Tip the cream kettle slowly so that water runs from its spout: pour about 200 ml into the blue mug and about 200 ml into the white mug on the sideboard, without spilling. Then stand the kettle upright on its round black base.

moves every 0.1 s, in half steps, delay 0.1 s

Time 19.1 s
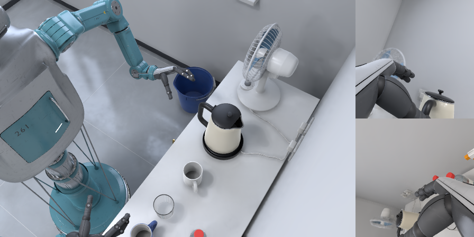C558 R446729316542488590586537465096t515488623i521606624m504606625e337747302 L498770452558520421426553459096t515512623i521394624m504394625e426717507

L505532492473478512500
L507532489473478512500
L508532488473476512500
L512530485472474510500
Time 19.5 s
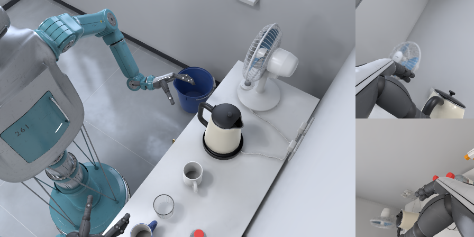C558 R446729316542488590586537465096t515488623i521606624m504606625e337747302 L499777451570510429431535437096t515512623i521394624m504394625e419729502

L512528485472476510500
L512526485471476513500
L512522487473476512500e491534465
L510518488478480510500
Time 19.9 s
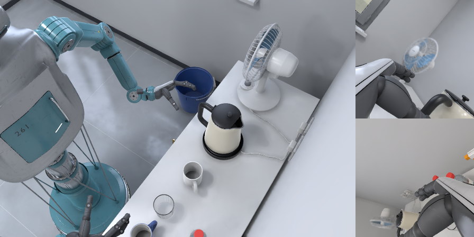C558 R446729316542488590586537465096t515488623i521606624m504606625e337747302 L502783449581502441442514420096t515512623i521394624m504394625e415740494

L507512491484486508500
L502506495491492503500
L502502499496498501500
hold
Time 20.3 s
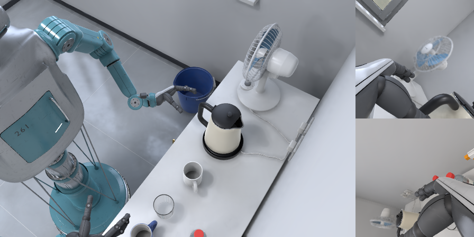C558 R446729316542488590586537465096t515488623i521606624m504606625e337747302 L504785447587500451451500413096t515512623i521394624m504394625e414744489

L500500500
hold
Lt518490503i501493497m500496500
Lt547463497i502483492m500484497
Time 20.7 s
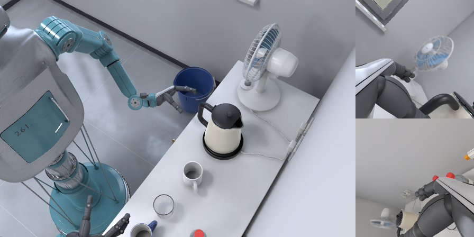C558 R446729316542488590586537465096t515488623i521606624m504606625e337747302 L504785447587500450450500413096t516512623i521394624m504394625e414744489

Lt558433480i504471481m500470490
Lt538414460i504474480m500463481
Lt497419455i503482485m500474485
Lm500487490
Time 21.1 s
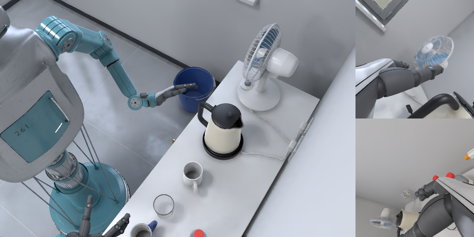C558 R446729316542488590586537465096t515488623i521606624m504606625e337747302 L504785447587500450450500413057t581434596i525366607m504358612e414744489

Lt482478487i501494493m500493493
Lt490493496i500504502m500500499
Lt498500501i498527512m500518511
Lt503503503i497548507m501546515
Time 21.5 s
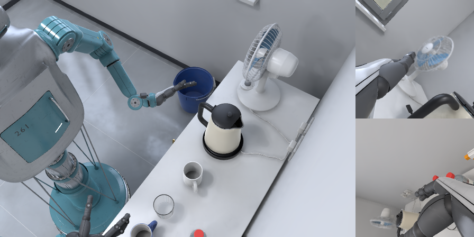C558 R446729316542488590586537465096t515488623i521606624m504606625e337747302 L504785447587500450450500413026t558399576i526364606m504351606e414744489

Lt506505503i498548498m501557505
Lt505504502i499530490m500544495
Lm500521493
Lm500507496
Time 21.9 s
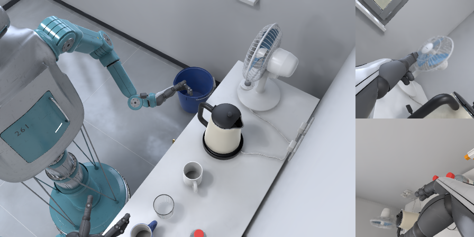C558 R446729316542488590586537465096t515488623i521606624m504606625e337747302 L504785447587500450450500413000t563403579i523418607m505412614e414744489

Lt501501500
L502500499500498500500m500501499
L514502493499494498500
L529504485496488495500
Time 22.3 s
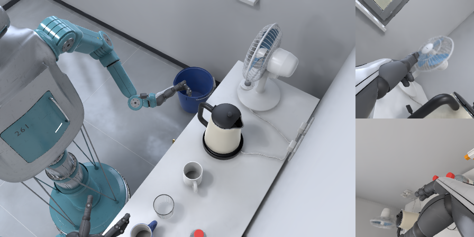C558 R446729316542488590586537465096t515488623i521606624m504606625e337747302 L504785447587500451451500413000t564404579i523419605m505416611e414744489

L545508477493482494500
L555510471493476492500
L558508468493476492500
L555506469491476493500
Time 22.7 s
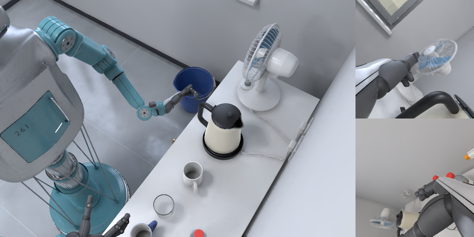C558 R446729316542488590586537465096t515488623i521606624m504606625e337747302 L514787442593493464464498407000t565404579i523419605m505416611e418751476

L550504473492478495500
L542500476492482495500
L536498476492486496500
L530498478494488496500
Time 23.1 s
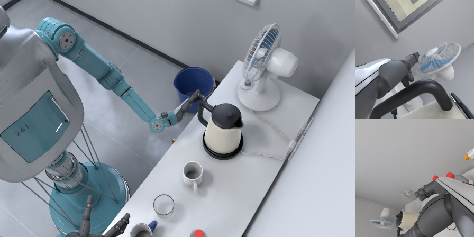C558 R446729316542488590586537465096t515488623i521606624m504606625e337747302 L525787437597486479478493403000t565404579i523419605m505416611e426755458

L520496478497492497500
L507496478498496501500
L499498481
L499498485
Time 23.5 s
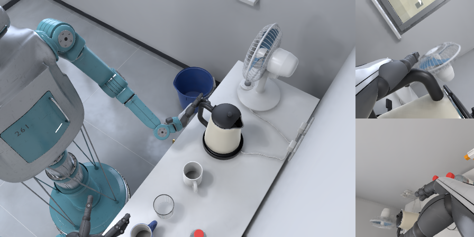C558 R446729316542488590586537465096t515488623i521606624m504606625e337747302 L528786432598485484482491402000t565404579i523419605m505416611e430754448

L498500490
hold
hold
Li500508496m500509496
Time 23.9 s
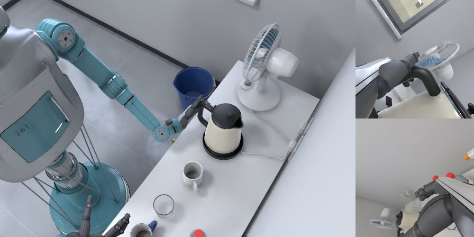C558 R446729316542488590586537465096t515488623i521606624m504606625e337747302 L528786431598485484483491402000t565404579i523419605m505416611e430754446

Li500513493m500515492
Li500512493m500514492
Li500511491m500512491
Li499509491m500511490
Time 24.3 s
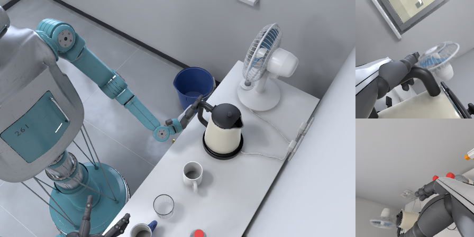C558 R446729316542488590586537465096t515488623i521606624m504606625e337747302 L528786431598485484483491402000t565404579i523432598m505431603e430754446

Li500501500m500509489
Li500497503m500508489
Li500502498m500501498
Lt498499500i500503497m500502497
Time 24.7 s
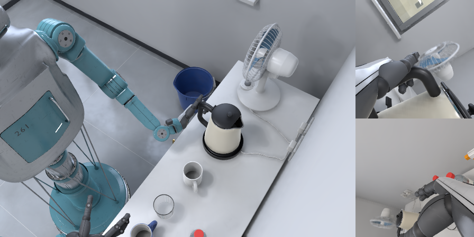C558 R446729316542488590586537465096t515488623i521606624m504606625e337747302 L528786431598485484482491402000t565404579i522435596m504442589e430754447

Lt496498500i500504496m501502496
Lt495498499i500505495m501503495
Lt496498499i500506493m501503494
L499500498t496498499i500505493m500503494
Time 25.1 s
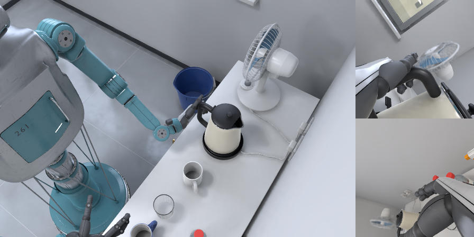C558 R446729316542488590586537465096t515488623i521606624m504606625e337747302 L528786431598485484482492402000t560402579i522441591m505444586e430754447

L503500501499498496500t496498499i500504494m500503494
L503498503497498497500i500504494m500502494
L504498505497500497500t497499500i500503494m500502494
L505498507496500495500i500503494m500502494
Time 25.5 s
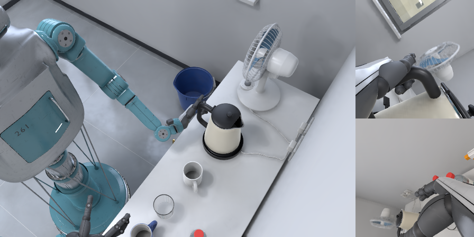C558 R446729316542488590586537465096t515488623i521606624m504606625e337747302 L529786431597484484483490402000t557401578i522447585m505447579e431754446

L507498506t502501501i500503494m500501494
L507498506497500497500t504502501i500503494m500501494
L507498508497500497500t507503502i500502494m500501494
L509498507496500495500i500502494m500501494
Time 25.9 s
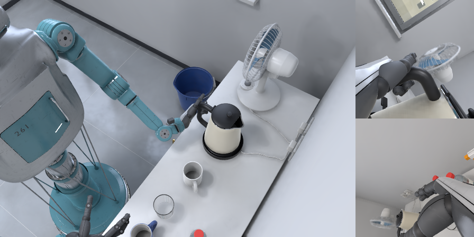C558 R446729316542488590586537465096t515488623i521606624m504606625e337747302 L530785432597481485482489402000t560402578i522451580m505450574e433753445

L509496507t503502501i500502494m500500494
L508498505497502497500i500502494m500500494
Li500502494
Li500501494m500500494
